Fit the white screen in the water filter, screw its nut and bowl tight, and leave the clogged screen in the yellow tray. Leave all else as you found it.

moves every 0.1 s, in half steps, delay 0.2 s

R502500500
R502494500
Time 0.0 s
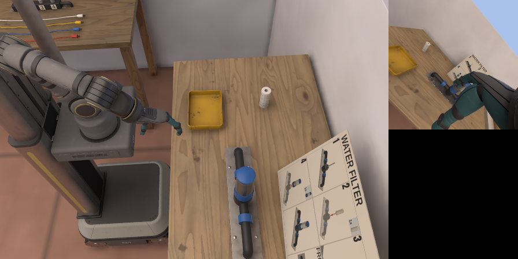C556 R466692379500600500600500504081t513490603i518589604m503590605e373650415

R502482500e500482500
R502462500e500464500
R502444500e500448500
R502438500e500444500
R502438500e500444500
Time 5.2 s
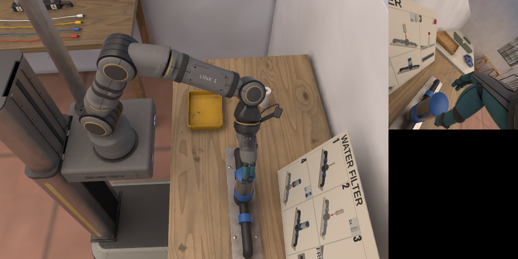C556 R525704356500600500488500401068t513499604i518579605m503580605e452633390

R499564496500572500500t500506500i500496500m500495500
R500556498500562500500t500506500i500496500m500495500
R500538500500542500500t500506500i500495500m500495500
Rt500506500i500495500m500495500
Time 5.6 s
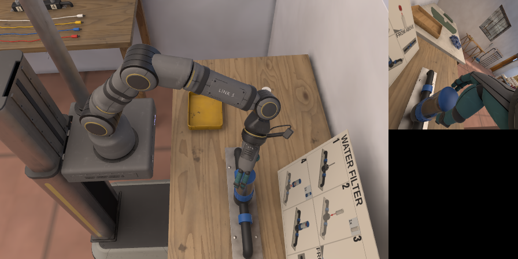C556 R525716356500600500447500415061t513503604i518577605m503576605e463640389

Rt500505500i500495500m500495500
R498500498t500505500i500495500m500495500
Rt500501500i500499500m500499500
Rt500508500i500496500m500498500
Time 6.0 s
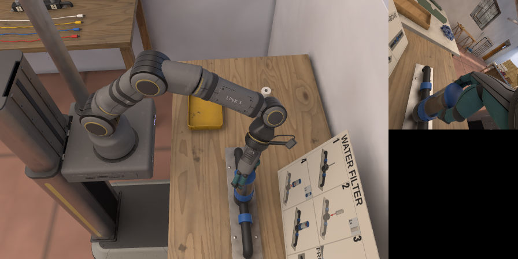C556 R525720356500600500436500423051t513509604i518572605m503571605e468644388

Rt501517498i500491499m500496499
Rt501522497i499487499m500494499
hold
Rt501522496i499486498m500492498
Rm500492499
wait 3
R500500500500484500500
R500500500500464500500
R500498500500438500500
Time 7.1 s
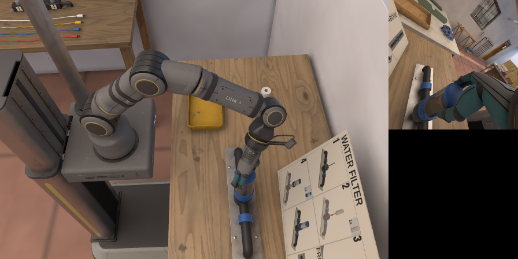C556 R525720356500600500436500423047t512510604i518569605m503570605e467644388

R502498500500418500500
R504498499500398500500
R504498499500382500500t495522496m502494499
R504498499500372500500
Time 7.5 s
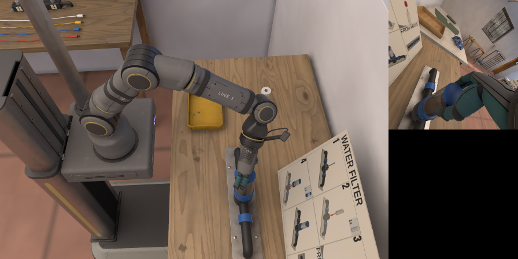C556 R525720356500600500461500408047t517510605i516570605m502569605e462639389

R502498500500370500500
R502500500500372500500
R500500500500376500500
R500500500500390500500
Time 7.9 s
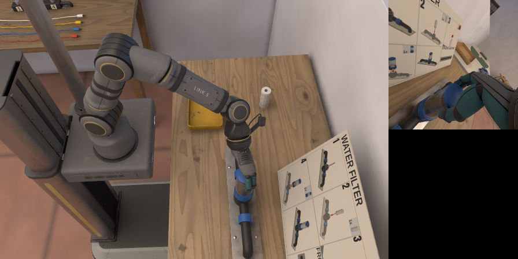C556 R525720356500600501530501405047t512510604i517569605m503569605e449631390

R500500500500408498500
R502500500500422498500
R502502498500428498500e478504443
R502502498500426500500
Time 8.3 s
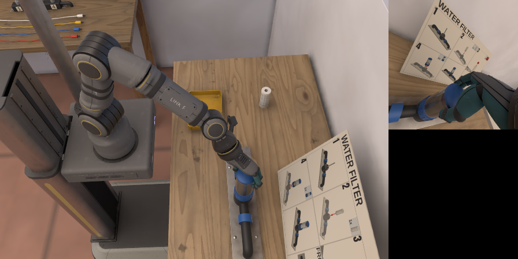C556 R525720356499600500579501439047t511510604i517569605m504570605e440629388

R502502500500424500500
R504500499502420500500
R504500499502406500500t502522496i500487499
R502500500502390500500
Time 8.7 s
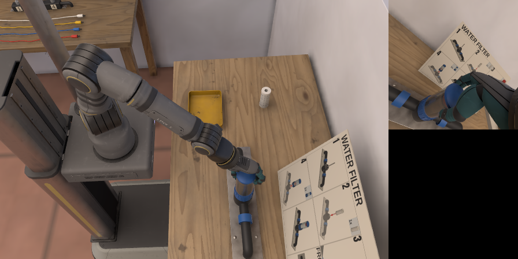C556 R525720356499600499598501483047t511510604i517569605m504570605e436630377

R502500500502376500500
R502500500502372500500
R502500502502370500500
R502500502500370500500
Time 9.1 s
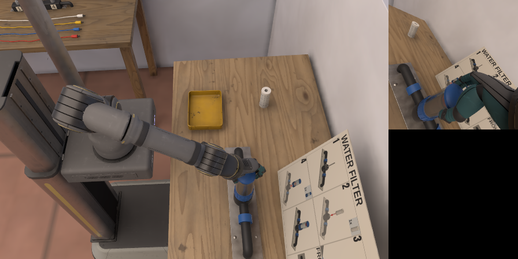C556 R525719356500600499591501541047t512509604i518569605m504569605e432640356

R502500502500368502500
R502502502500368502500
R500502502498368502500
R500500502498370502500
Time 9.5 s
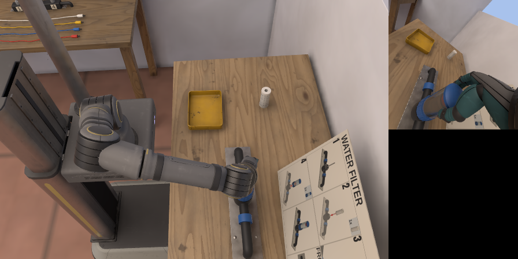C556 R525719356501600500539500592047t513509605i518568605m504569605e442656344

R500500500498370502500
R500500502499374504500t500519497i499490499m500495499
R500500502499408504500t500507500i500496500m500498500
Rt500499500i501500500m501500500
